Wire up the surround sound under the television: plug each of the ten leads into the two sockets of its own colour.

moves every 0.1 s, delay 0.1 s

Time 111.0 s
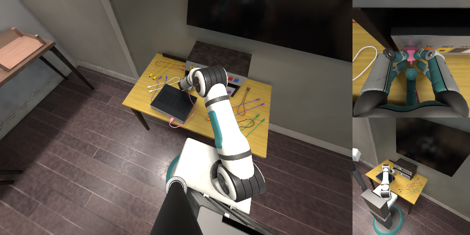C565 R529705431526569567534558426027t500478646i521493647m513516646r512483593l481493646e531584326

Rm492491496l512505495
Rm492490495l513505494
Rm492489493l514505493
Rm492490493l513504493
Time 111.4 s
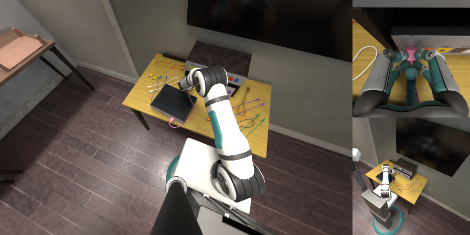C565 R529705431526569567534558426021t500478646i521493647m507510644r512483593l489496644e531584326

Rm492489493l513505492
hold
hold
Rm491491493
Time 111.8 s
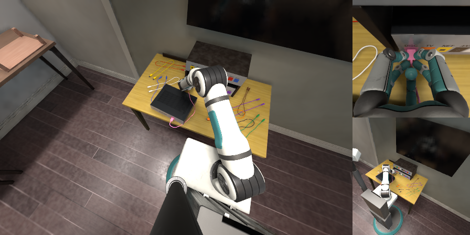C565 R529705431526570567534558426020t500478646i522493647m507508644r512483593l491497644e531583326

hold
Rt500501500
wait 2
R501498501
R501498503
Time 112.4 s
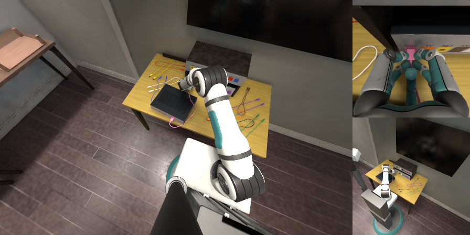C565 R529705431526570567534558426019t500478647i522493647m507508644r512483593l491497644e531584326

R502498505
R503497506
R504497508t500499500
R504496509
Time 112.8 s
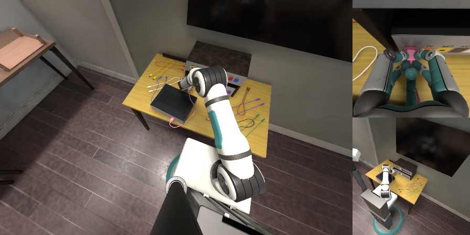C565 R529705432526570567534558426020t500478647i522493647m506509644r512483593l490498644e531584326

R505495510l513501493
R505494509m494487492l512499494
Rm493487492l513499493
hold
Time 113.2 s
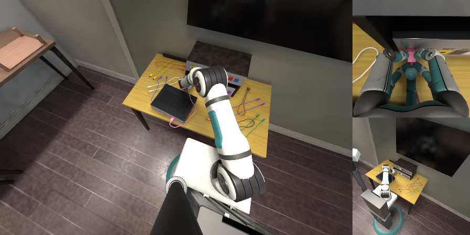C565 R529705433526570566534557426022t500478647i522493647m505513646r512483593l489503643e532584326

hold
hold
hold
R503498502
R501499498
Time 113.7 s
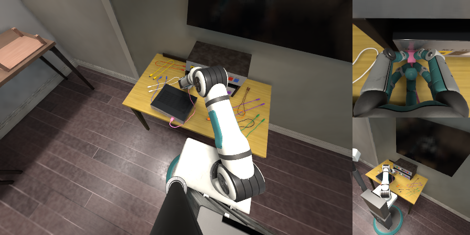C565 R529704433526570566534558426022t500478647i522493647m504514646r512483593l488503643e532584326

R500499496
R500499495
Rl512502493
R501498498m491491492l511505493
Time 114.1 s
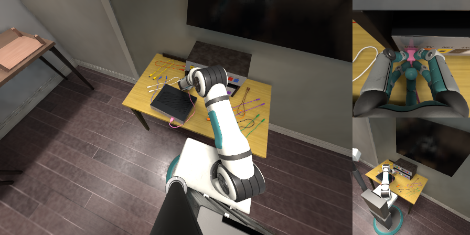C565 R528705431526570567534558426020t500477647i522493647m507509645r512483593l491498643e531583325

hold
hold
Rm505506500l492497500
hold
Rm505506500
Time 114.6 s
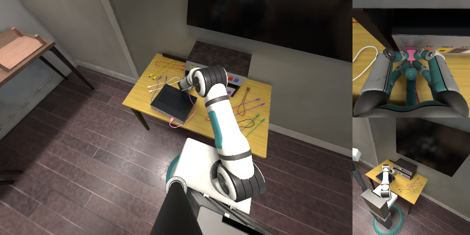C565 R528705431526569567534558426021t500477647i522493647m507510644r512483593l489497642e531583325

Rm504505501l493497501
Rm500501501l498499502
Rm499499501l501500502
Rm498498501l504501501
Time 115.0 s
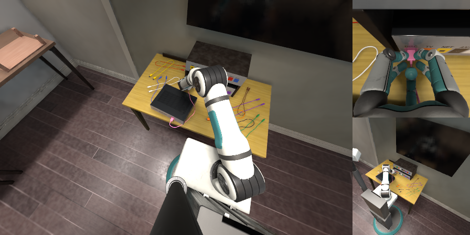C565 R528705431526569567534558426026t500477647i522493647m511516646r512483593l482494644e531583325

Rl503501502
Rl501500502
hold
hold
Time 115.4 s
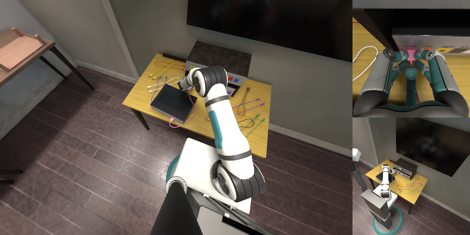C565 R528705431526569567534558426024t500477647i522493647m510514646r512483593l484495647e531583325

R500484490499497500500
R500471482497492500500
R509472478492484499500
R520483476488476498500
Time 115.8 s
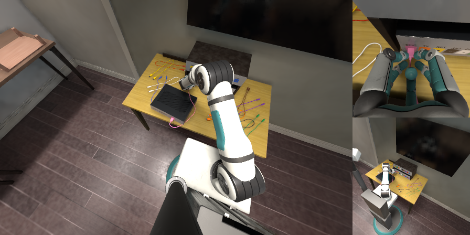C565 R529697425518573566544554428024t500477647i522493647m510514646r512483593l484495647e534572321

R526491476487474499500
R527496476487475500500
R528497478489475501500
R528496479492474503500
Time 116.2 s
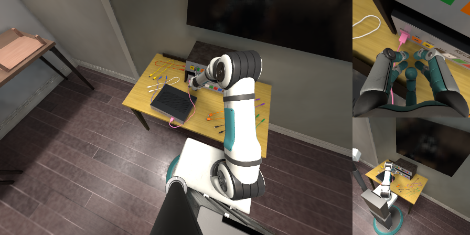C565 R539694415496584554570541442024t500477647i522493647m510514646r512483593l484495647e548562318

R530496478495473504500
R531495478498472505500
R533497474498470505500
R535500470498469505500
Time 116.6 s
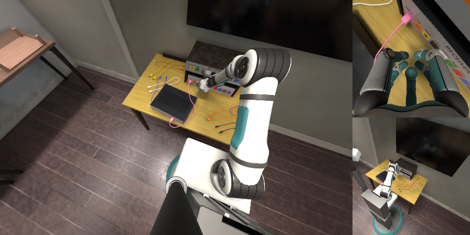C565 R552693405470585542586544473024t500477647i522493647m510514646r512483593l484495647e563560316

R537502467499469506500
R537503465500469507500
R537504465502469507500
R536504466504469507500
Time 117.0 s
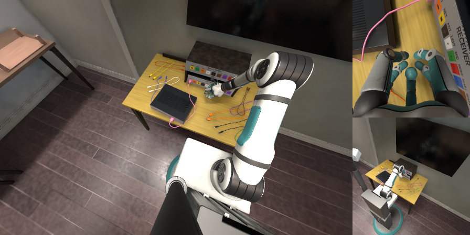C565 R566694390446581523584552515024t500477647i522493647m510514646r512483593l484495647e579564315

R534504467504469508500
R532505468504469508500
R530508469505469507500
R528512471505470506500
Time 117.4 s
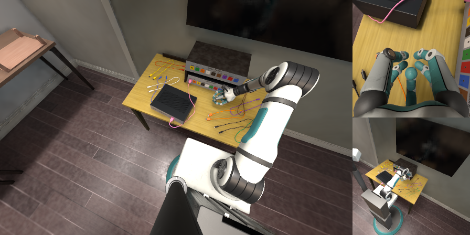C565 R580696376432573500562558554024t500477647i522493647m510514646r512483593l484495647e591575316

R520519478504478505500
R511525486502487503500
R505518493501494501500
R502506497500498500500
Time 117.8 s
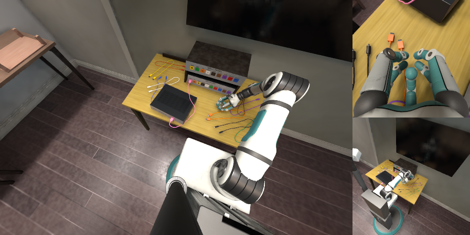C565 R586705369429569487544558568024t500477647i522493647m510514646r512483593l484495647e596586318

R500500499
hold
hold
hold
hold
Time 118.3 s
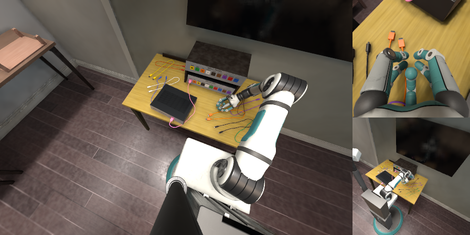C565 R586705369429570486544558568024t500477647i522493647m510514646r512483593l484495647e596586318

hold
Rm502503500l496499500
hold
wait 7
R487504490500495500500
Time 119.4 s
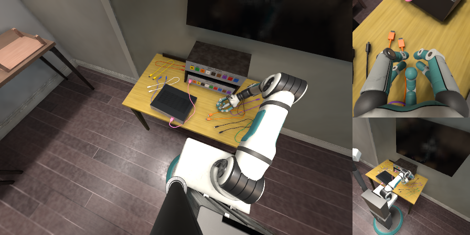C565 R586705369429570486544558568027t500477647i522493647m512516646r512483593l480494647e596586318

R473510480500490500500
R467513476500488500500
R470512478500489500500
R482510486500493500500
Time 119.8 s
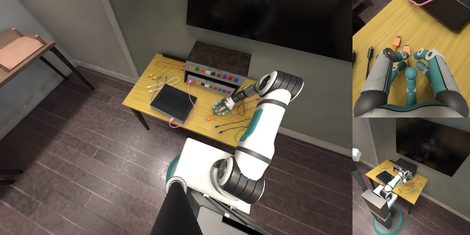C565 R575710361432569476534558574027t500477647i522493647m512516646r512483593l480494647e590584321

R494508495
R500506498
R501504499
hold
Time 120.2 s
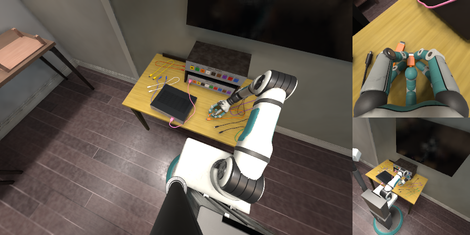C565 R572713358433569474531558575027t500477647i522493647m512516646r512483593l480494647e589586322

hold
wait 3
Rt500506500i494502500m494491497l510503498
Rm491488493l515505492
Rm491488493l515505492
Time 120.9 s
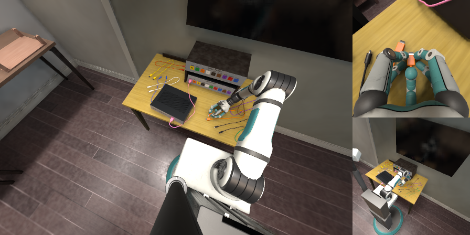C565 R572714359433569474531558575023t500480647i520494647m510514646r512483593l483495647e589587322

Rm489487490l516506490
Rl513507492
Rm488489491
Rm488490491
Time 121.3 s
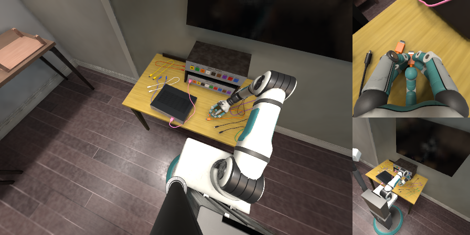C565 R572714359433570474531558575019t500483647i516495647m511510645r512483593l486493645e589587322

hold
hold
R500483499
R501467499501501501500
R504457499501505501500
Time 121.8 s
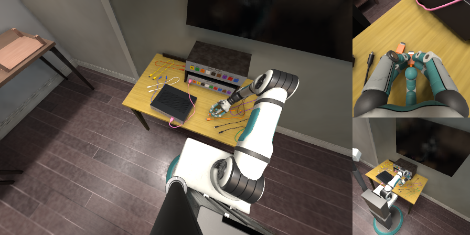C565 R572707359433569475532558575019t500483647i516495647m511510645r512483593l486493645e589581320

R507453499501510502500
R510450499501514503500
R512451498501517504500
R513452498502519505500
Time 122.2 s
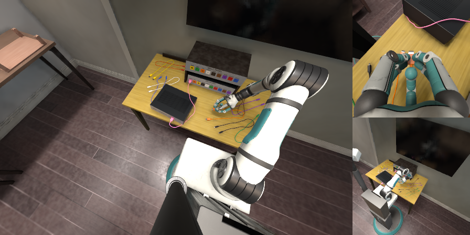C565 R576686359427567490544558568019t500483647i516495647m511510645r512483593l486493645e590564310

R513452498502520505500
R514453498503519505500
R514454498504518505500
R514454499504518506500
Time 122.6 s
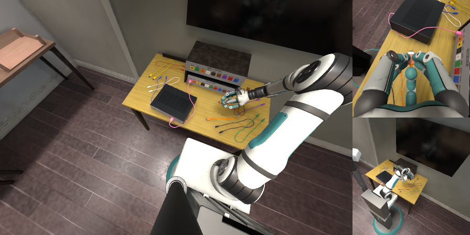C565 R582666360423562515558559556019t500483647i516495647m511510645r512483593l486493645e590550296

R513454499504517505500
R513455499504516505500
R513456500505516505500
R514457501506515505500
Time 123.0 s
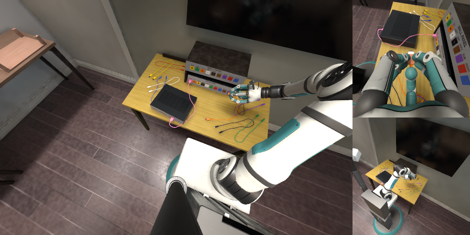C565 R588646361426554539567560544019t500483647i516495647m511510645r512483593l486493645e586540282

R514457500506515505500
R514458500506514505500
R514458501506514505500
R515459502506513506500
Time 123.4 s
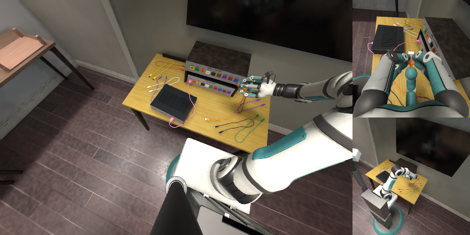C565 R594627362433545559571562534019t500483647i516495647m511510645r512483593l486493645e580533272

R515459501506513506500
R515460501507513506500
R516460501508512506500
R516460501508511506500
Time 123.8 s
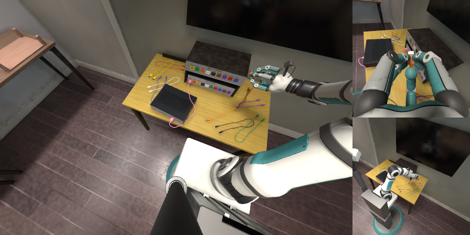C565 R601609364442532575571565527019t500483647i516495647m511510645r512483593l486493645e575529264

R517460502508511505500
R517461502508511506500
R518461502508510506500
R518461503508509506500
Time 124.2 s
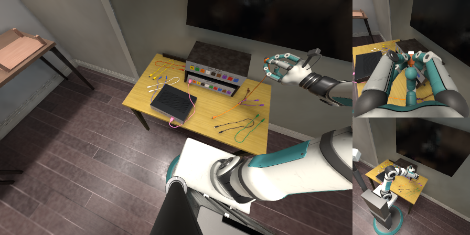C565 R609592365453519586569569523019t500483647i516495647m511510645r512483593l486493645e570527259

R517461503509509506500
R518461503509509506500
R519461503509508506500
R519461504509507507500
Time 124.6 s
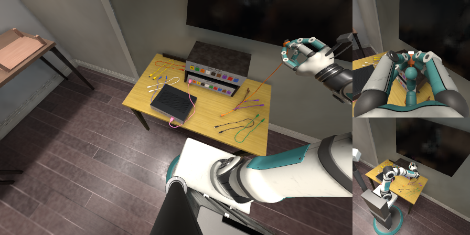C565 R618574367463503593566572523019t500483647i516495647m511510645r512483593l486493645e567526256

R519462504510507507500
R519462504510507508500
R519462504509506508500
R518462503509505507500
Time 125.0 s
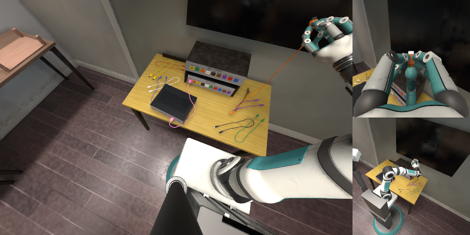C565 R626557370473487595559576527019t500483647i516495647m511510645r512483593l486493645e567526256

R517461503509505507500
R514460502507504506500
R510460500506503505500
R506464499504502503500
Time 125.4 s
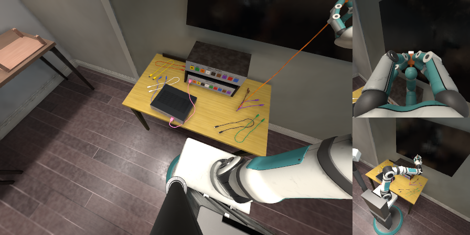C565 R633540371480474595554578532019t500483647i516495647m511510645r512483593l486493645e566526255

R502472499
R500484499
R500494498501500501500
hold
